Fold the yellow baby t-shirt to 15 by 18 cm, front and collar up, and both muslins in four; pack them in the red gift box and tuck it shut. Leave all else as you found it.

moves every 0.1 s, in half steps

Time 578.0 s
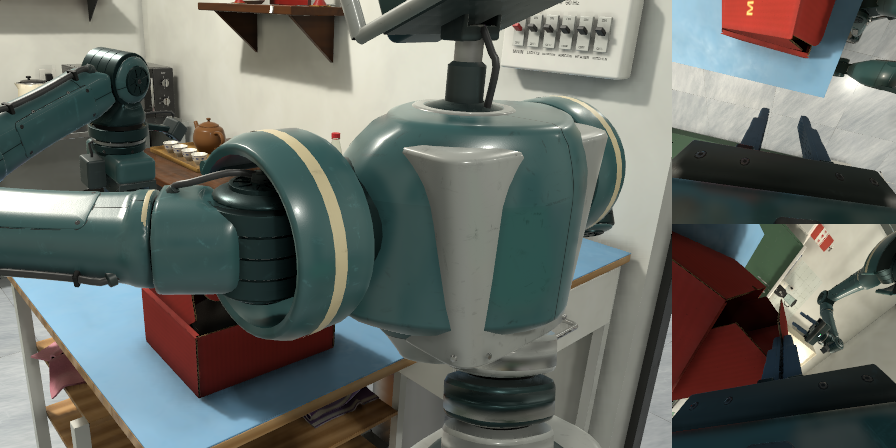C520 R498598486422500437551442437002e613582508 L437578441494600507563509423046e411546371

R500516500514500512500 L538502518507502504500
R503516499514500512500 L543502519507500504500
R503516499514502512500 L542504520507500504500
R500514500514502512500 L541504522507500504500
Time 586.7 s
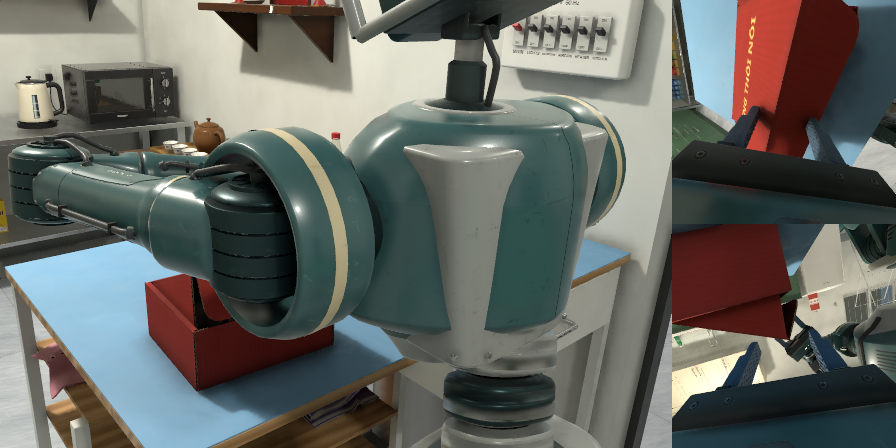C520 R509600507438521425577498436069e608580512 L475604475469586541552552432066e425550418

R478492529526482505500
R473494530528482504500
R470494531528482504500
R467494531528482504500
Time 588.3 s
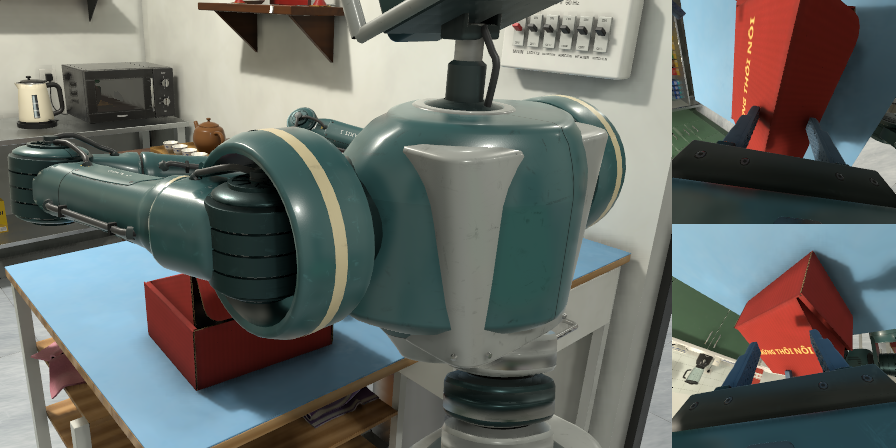C520 R473600527471575441592539504069e549565519 L475604475469586541552552432066e425550418

R450512493527482506500
R453516488529484507500
R456518483530484505500
R454520482528482504500
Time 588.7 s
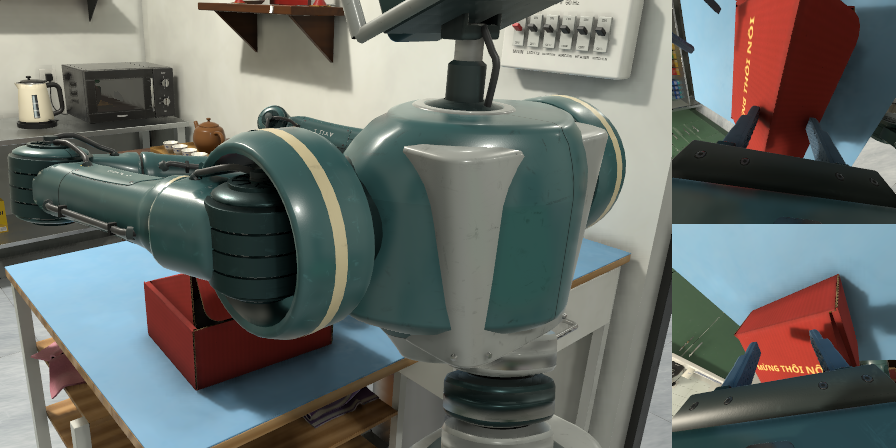C520 R460604525475587457588539528069e541563516 L475604475469586541552552432066e425550418

R454524482527482506500
R457530481527482506500
R462532482528482504500
R466534482528482504500
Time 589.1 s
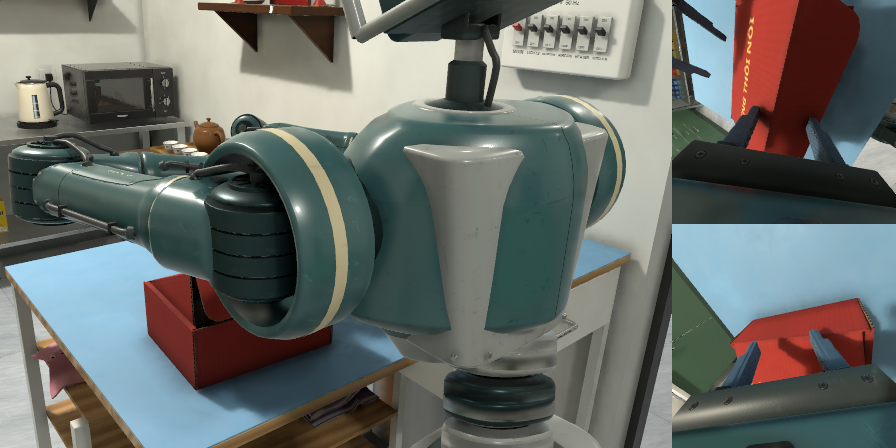C520 R452609521477593470582535546069e534563512 L475604475469586541552552432066e425550418

R469536485526484505500
R477544485514492504500
R482550483
R489546488
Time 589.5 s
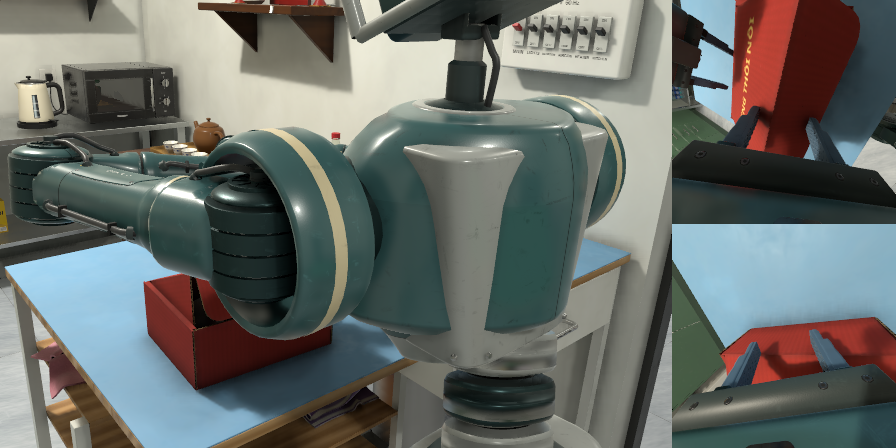C520 R445620517476595482576530558069e531566508 L475604475469586541552552432066e425550418

R494536491
R498518496
hold
R500500500
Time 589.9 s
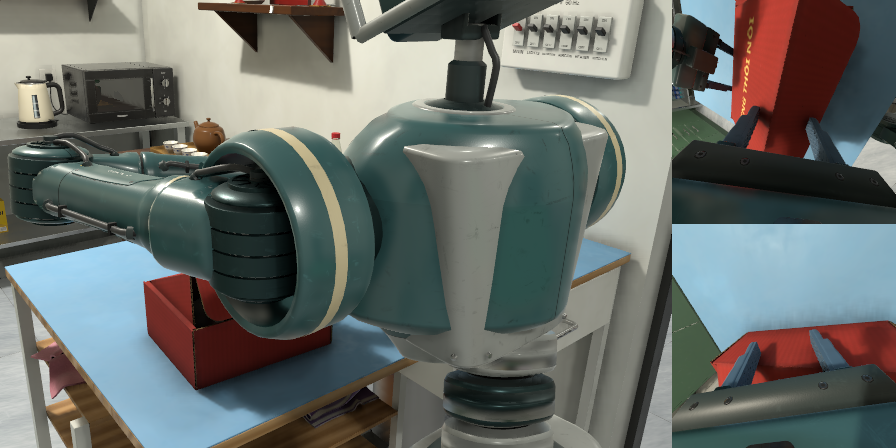C520 R445624516476595482576530558069e530568507 L475604475469586541552552432066e425550418

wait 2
R501500498
R502500497
R503500495
R506500494
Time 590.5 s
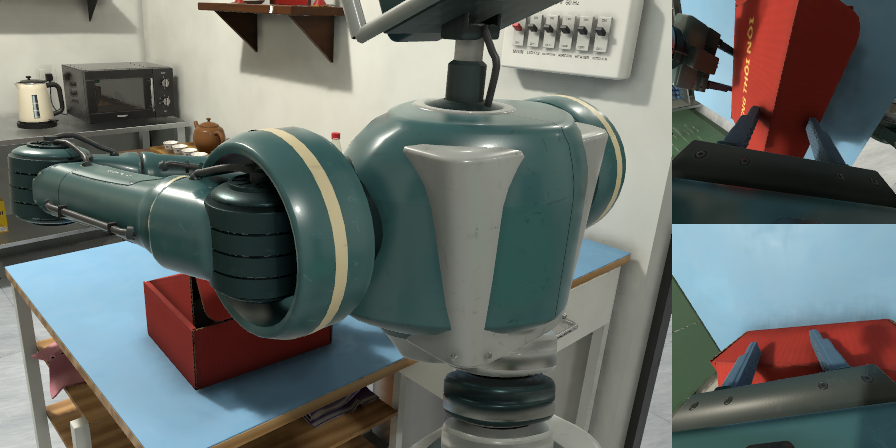C520 R445624515476595482576530558069e531568508 L475604475469586541552552432066e425550418

R507500493
R507502490501500498500
R508502488
R506500487
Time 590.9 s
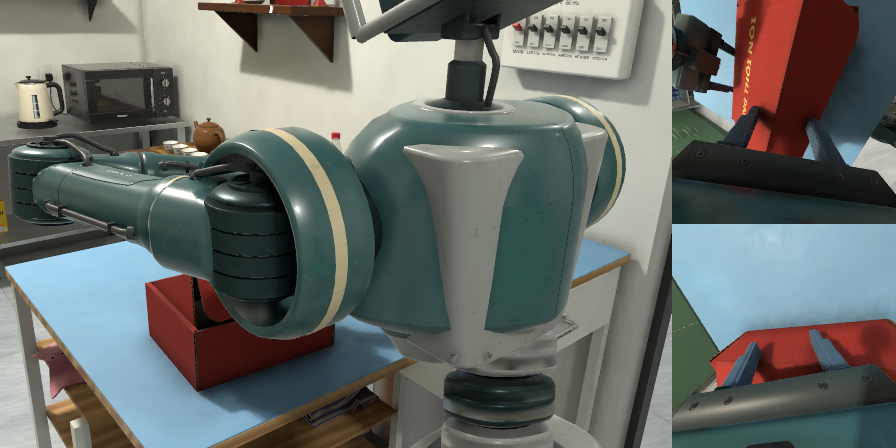C520 R446624514477596483576529558069e533569509 L475604475469586541552551432066e425550418

R507500490
R507500490
R507500490
R507500490
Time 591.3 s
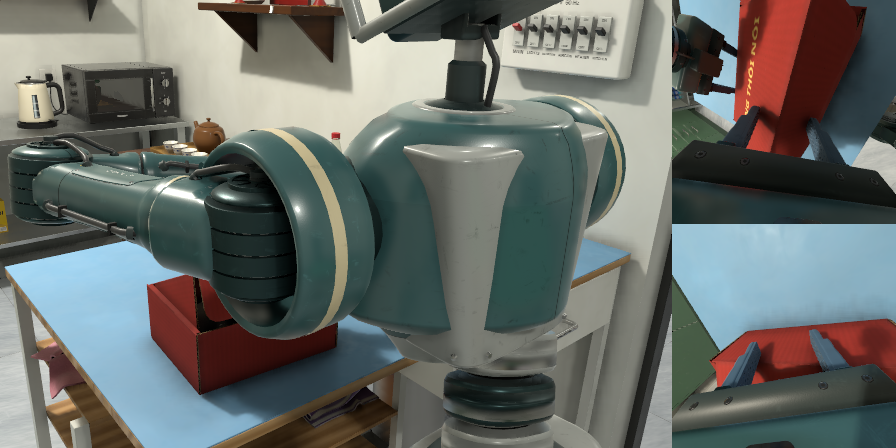C520 R448624512477596483576529558070e534569510 L475604475469586541552551432066e425550418

R507502490
R506502492
hold
hold
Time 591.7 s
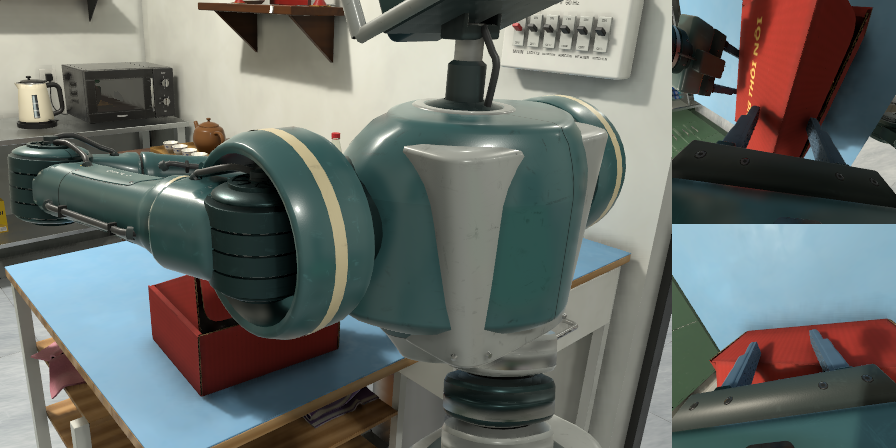C520 R448624511477596483576529558069e535570510 L475604475469586541552551432066e425550418

hold
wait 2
L496504502502500501500
L496506502
L496508502502500501500
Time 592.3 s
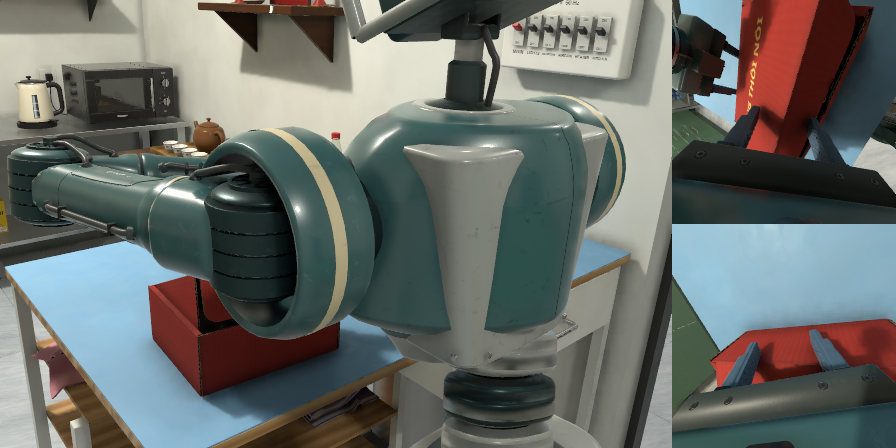C520 R448624511477596483576529558069e535570510 L475604475469586541552552432066e425551418

L494510501
L494510501503500502500
L497508501505500503500
L499508502505500503500
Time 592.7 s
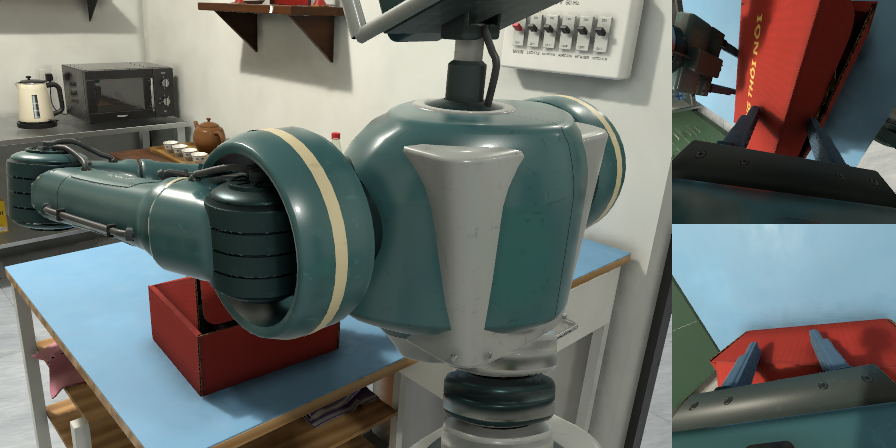C520 R448624511477596483576529558069e535570510 L474606475468584543551554433066e425552417

L500510500504500505500
L500510500504500505500
L500508500505500503500
L500508500505500503500
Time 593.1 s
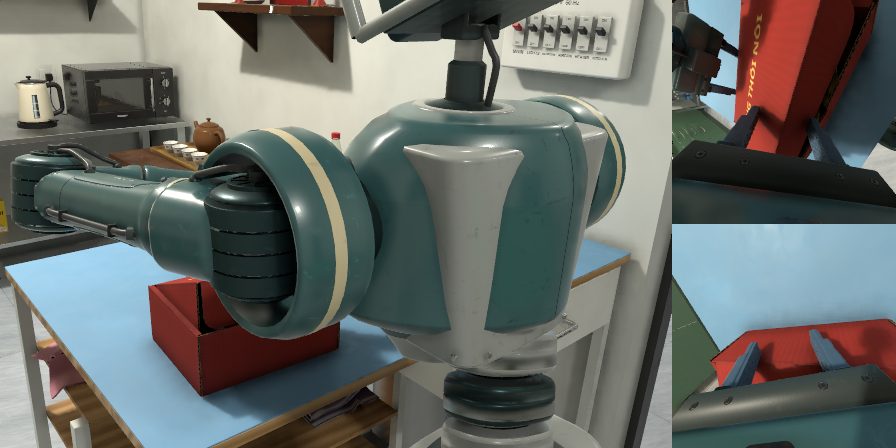C520 R448624511477596483576529558069e535570510 L475608475466582546550557435066e425553418

L501508498505500503500
L501508498505500503500
L500508500505500503500
L500506500
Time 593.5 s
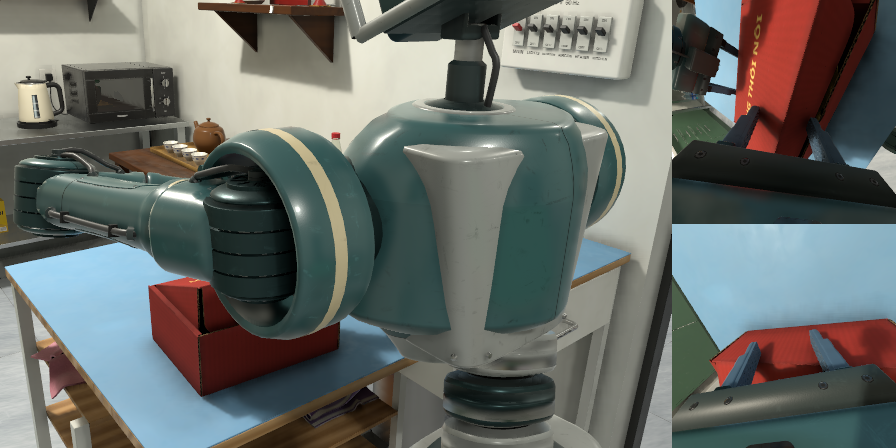C520 R448624511477596483576529558069e535570510 L475609474464580549548561437066e426554418

L500504500502500504500
hold
hold
hold
L499500502498500499500
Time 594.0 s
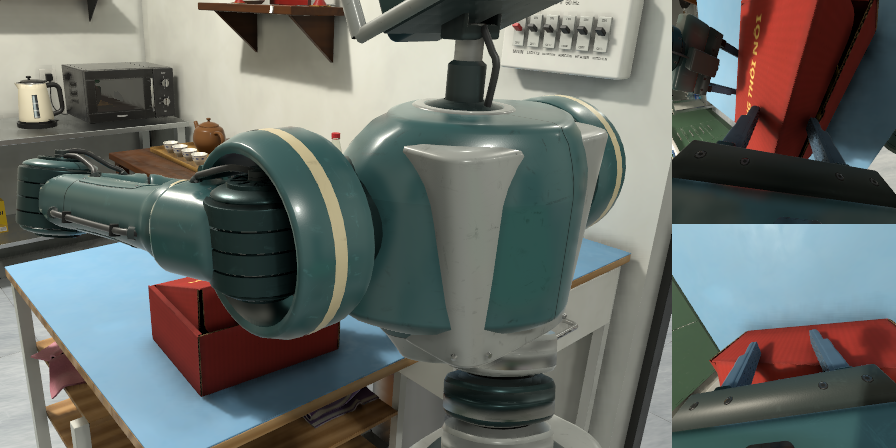C520 R448624511477596483576529558069e535570510 L475610474463579549547562437066e426555419

L500502500498500496500
L500502500494498494500
L501502498490498493500
L501504498488500492500
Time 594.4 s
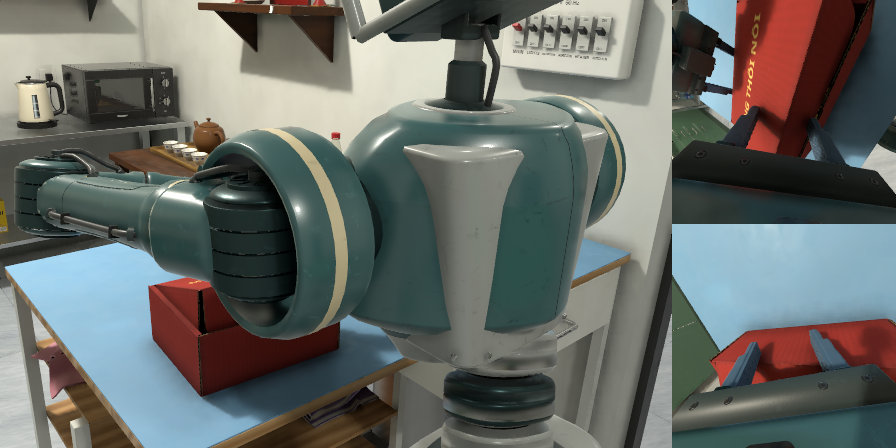C520 R448624511477596483576529558069e535570510 L475610474466582545550557434067e426554418

L501504498489500491500
L501504498489500491500e496494495
L501504498489500491500
L501504498488500492500
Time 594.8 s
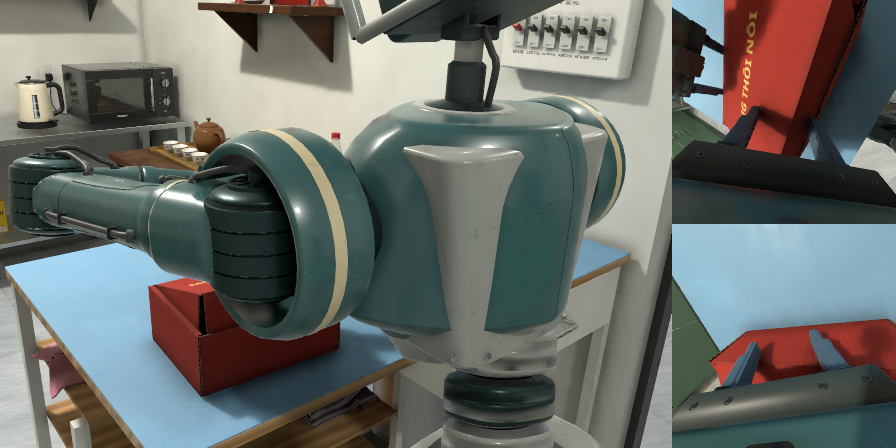C520 R448624511477596483576529558069e535570510 L476610473471587539553549431066e425554417

L502504497487500491500
L502506497488500489500
L502504497488500489500
L502504497489500491500
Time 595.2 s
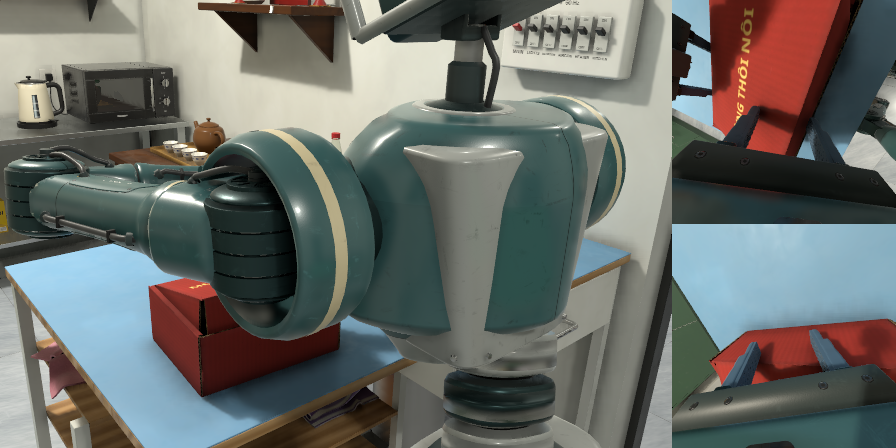C520 R449624511477596482576529558069e535570510 L476611473477592531556539427066e424554417

L502506497489500491500
L502506497487500491500
L501506498487500491500
L501508498488500492500
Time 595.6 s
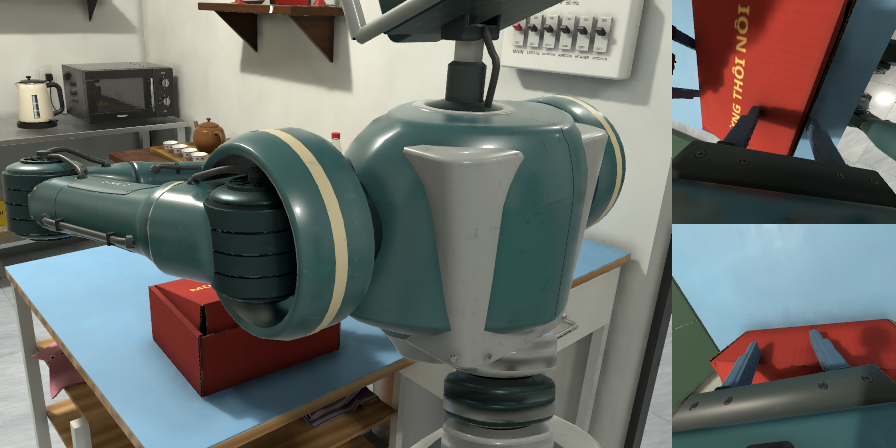C520 R449624511477596482576529558069e535570510 L476611472483596523558528424066e424554416

L501508498489500491500
L502506497489500491500
L501506498488500492500
L501508498488500492500
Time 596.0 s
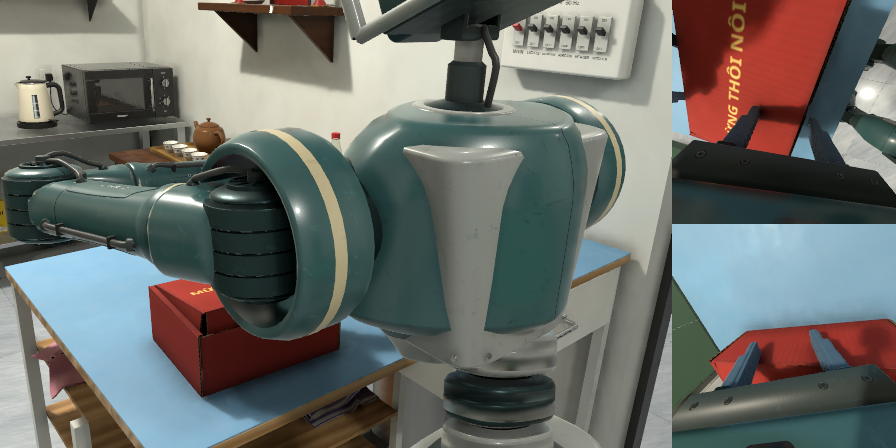C520 R449624511477596482576529558069e535570510 L477613472490599513560517421066e424556416

L501510498489500491500
L501512498491500492500
L501512498490500493500
L500512500492500494500
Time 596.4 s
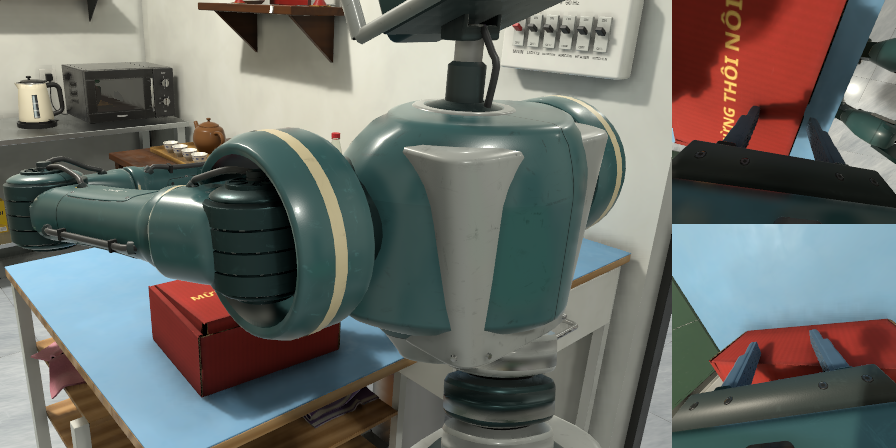C520 R449624511477596482576529558069e535570510 L477615471496600506560507420066e424557416

L500510500493500496500
L500508500495500497500
hold
hold
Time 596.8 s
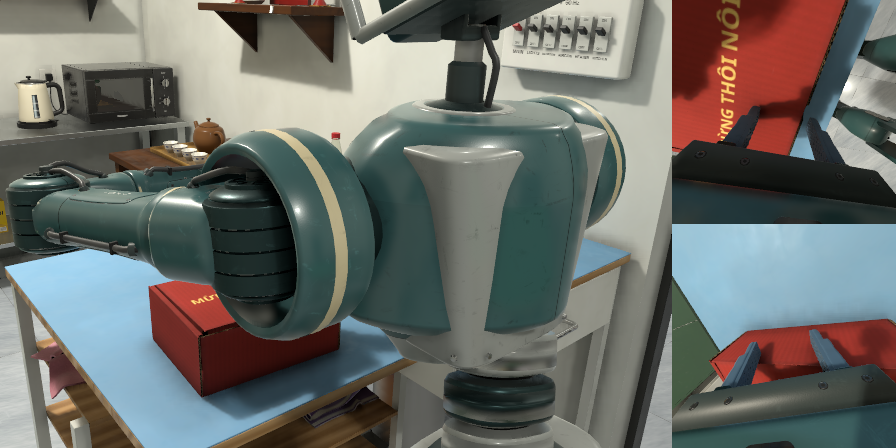C520 R449624511477596482576529558069e535570510 L477616471499600502560503420066e425559416

hold
L500502500
L500504500
L500506500
L500506500
L500506500
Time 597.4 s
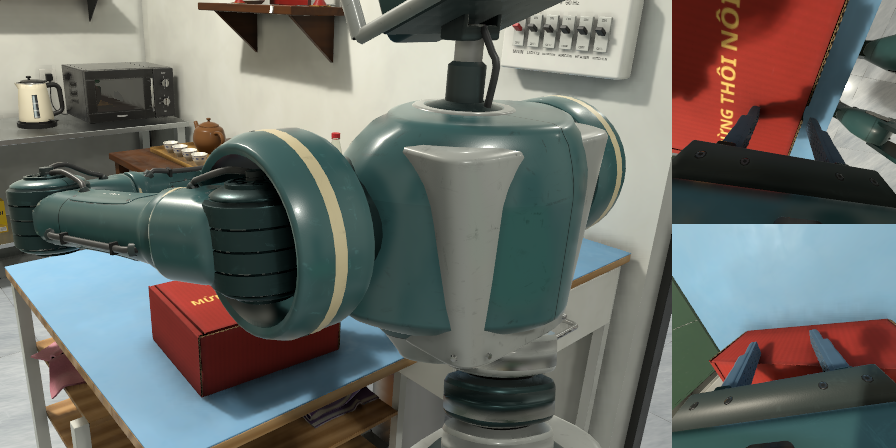C520 R449624511477596482576529558069e535570510 L477617471499600502560503420066e425559416

L500506500
L499506502
hold
L500504500
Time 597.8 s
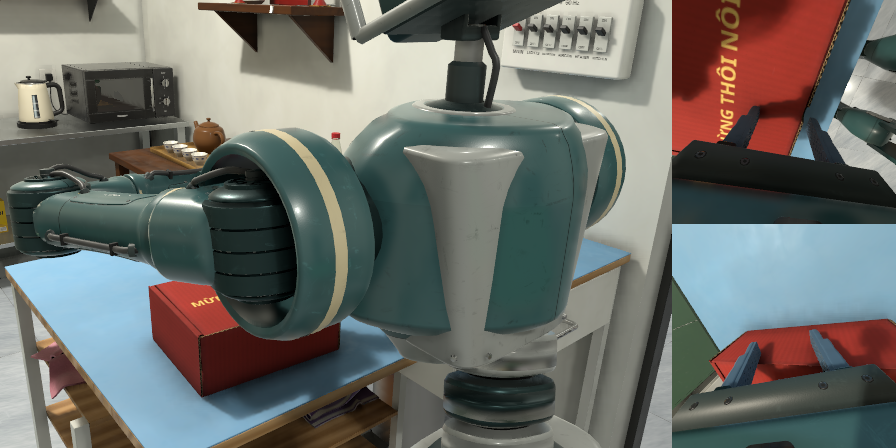C520 R449624511477596482576529558069e535570510 L477618471499600502560503420066e425559416

L500506500
hold
hold
hold
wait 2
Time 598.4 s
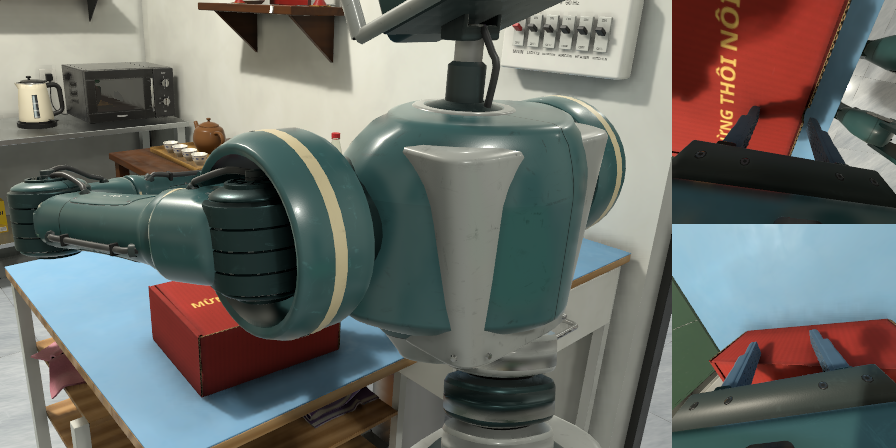C520 R449624511477596482576529558069e535570510 L477618471499600502560503420066e425560416

R494486508 L500492500
R493472517 L500480500
R502458518 L500470500
R515448517502500497500 L500466500e497478501
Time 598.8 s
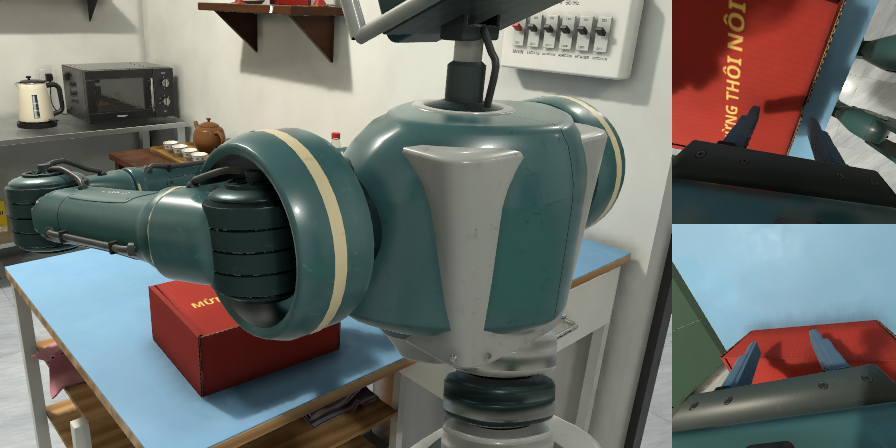C520 R449617514477596483576528558069e535567511 L477614471499600502560503420066e425558416

R530442520505500496500 L500466500e497476501
R542444520506498494500 L501468498
R551450524504498493500 L502474501
R553456525504500493500 L502480501
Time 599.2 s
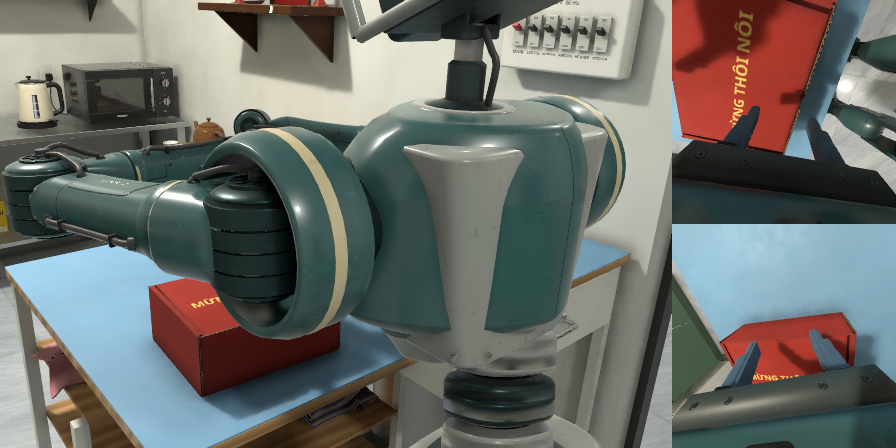C520 R457607518481597486577524560069e541561516 L477608471499600502560503420066e424554417

R554464524503500495500 L500486500
R553472521503500495500 L500492500
R555474522504500493500 L500494500
R555476522504498493500 L500494500
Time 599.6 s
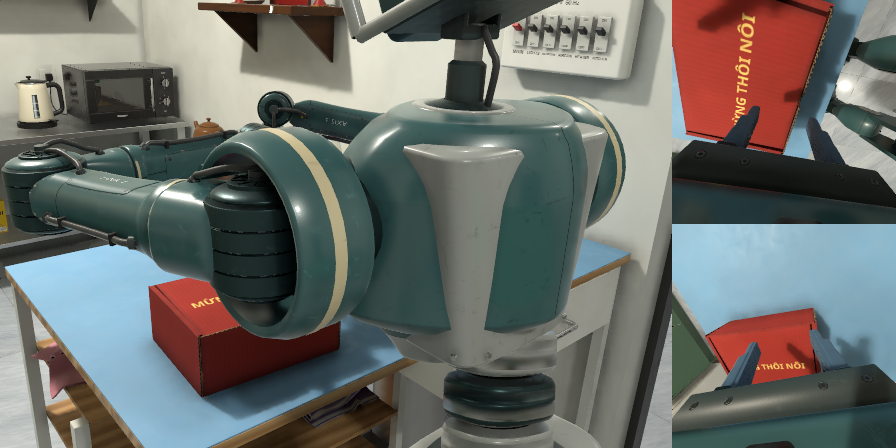C520 R471599524485598490578518560069e551557521 L477605471499600502560503420066e424553417

R556476520503498495500 L498496499
R559478520503500495500 L498496499
R562478519504500493500
R563480518504500493500 L500498500
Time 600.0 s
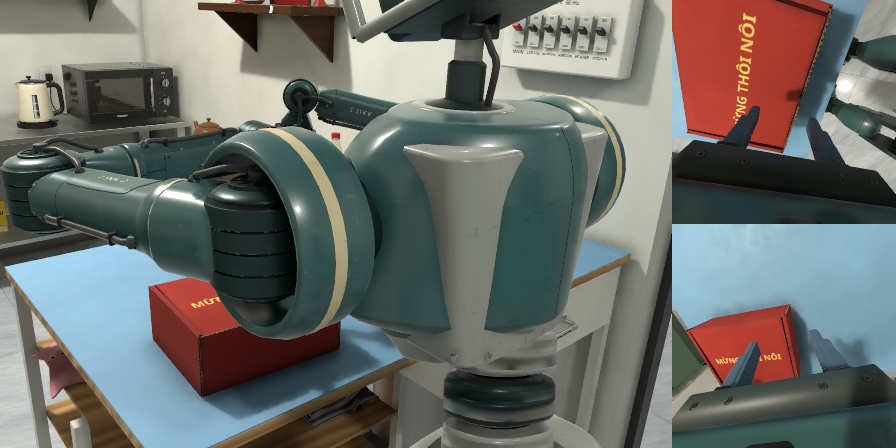C520 R482595527489599493578513561069e561555524 L477605471499600502560503420066e424552417

R564482519503500495500 L498498499
R565482517503498495500 L498496499
R568484516504498493500
R570486518504500493500 L498498499
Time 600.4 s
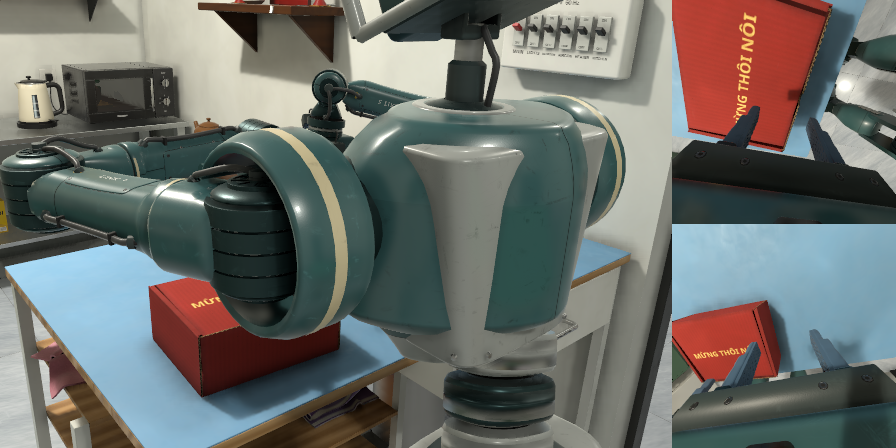C520 R499590532494600496578507562069e573553526 L477604471499600502560503420066e424552417

R573488517502500494500
R575490516502500494500 L498498499
R577494518504500493500
R574496515504500493500 L498500499
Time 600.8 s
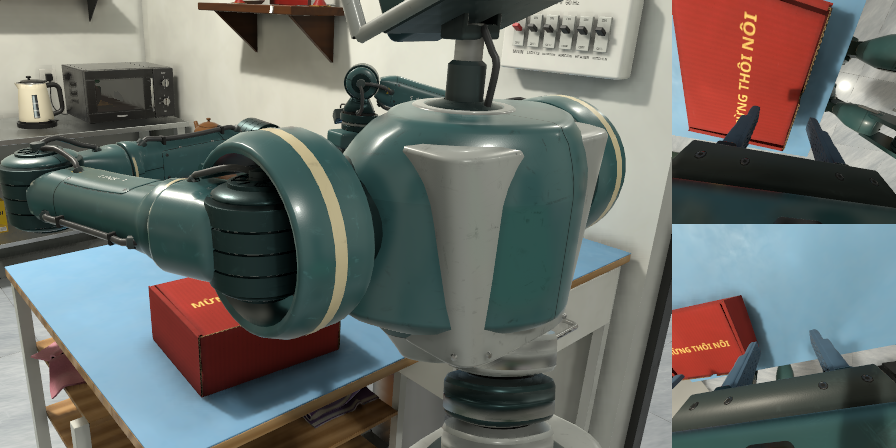C520 R514589535497600498578503562069e587552525 L476604471499600502560503420066e424552416

R562498512 L498500499
R544498510502498497500 L498500499
R523500505
R506500502
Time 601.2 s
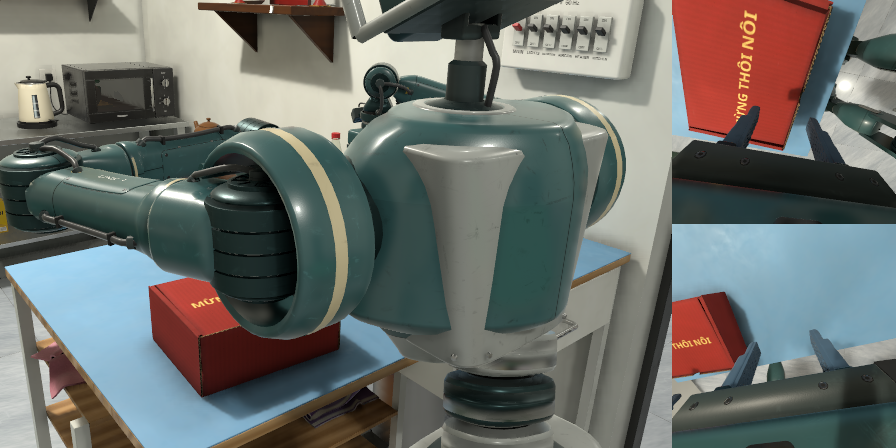C520 R524588537500600500578500563069e595551523 L476604471499600502560503420066e424552416

R500500500
hold
hold
R500500500
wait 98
L491490492500498500524
L478478483500494500500
L467466473500490500500
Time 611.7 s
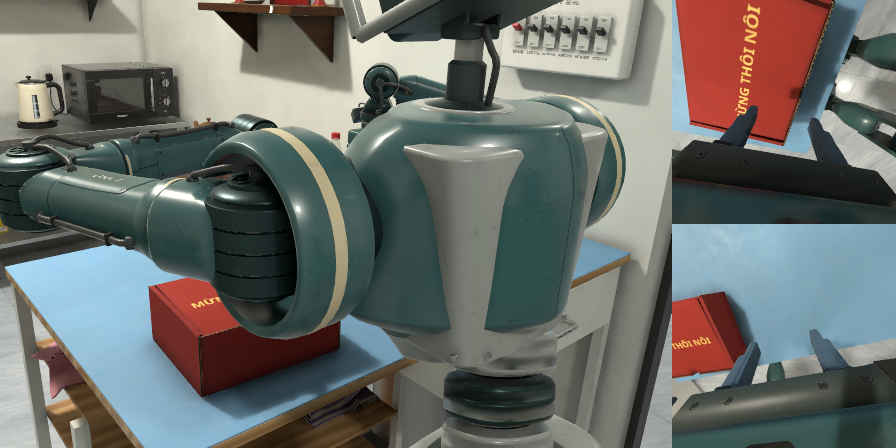C520 R524588537500600500578500563069e595551523 L474601469499600502562503422075e422551413

L460458466500486500500
L454458460498484499500
L453464459498486499500
L453470459500486500500
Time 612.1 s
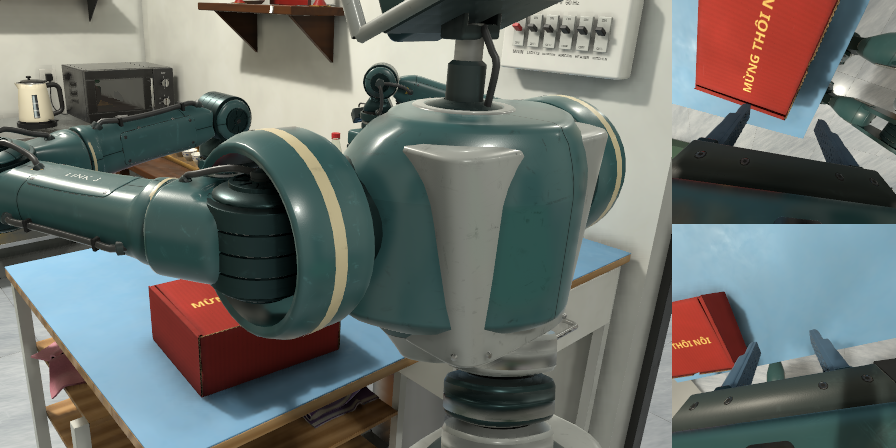C520 R524588537500600500578500563069e595551523 L464592461499600502570502429090e417547402

L453476459500484500500
L449480457498482499500e483486436
L448480456498482499500
L448482456498482499500
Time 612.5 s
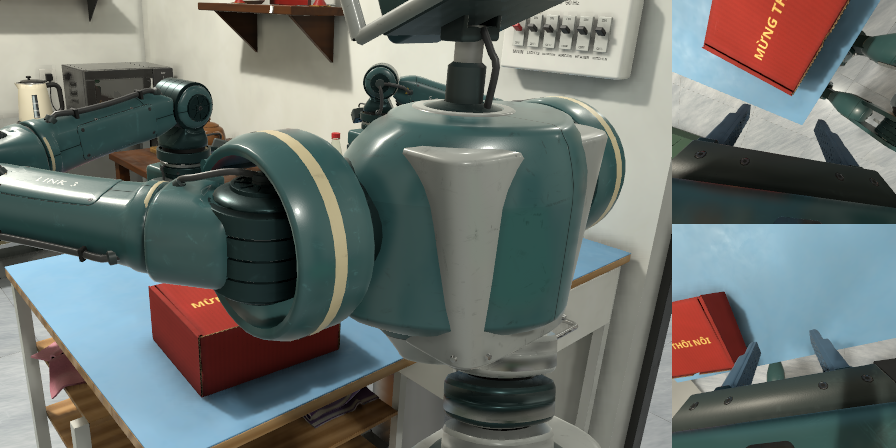C520 R524588537500600500578500563069e595552523 L453588451499600501579502439090e413544388

L449482454498482499500
L450484452498484499500
L448488451500484500500
L446492452500482500500
